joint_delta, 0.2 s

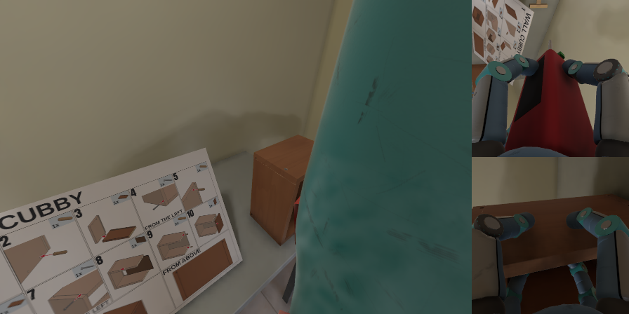R joints -20 76 -83 107 -75 -95 20, 101 -533 150, 89 -38 -26, 11 72 -68, 46, tips 0 -30 123, 30 0 123, 0 30 124, -30 0 123. L joints 73 63 -32 117 94 -86 -69, 441 171 565, 38 -44 -81, 76 65 0, 35, tips 0 24 122, 24 0 123, 0 -24 122, -24 0 122. Torso joints 661. Base. Head -60 32. Camera 121 -77 456, 43 -73 -53, -86 -51 0

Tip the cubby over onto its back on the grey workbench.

R506501504498506508501501t500500500i500500500m500500500r500500500 L501501501501501499501485t500473484i461502473m499537475r537502475 B500500500
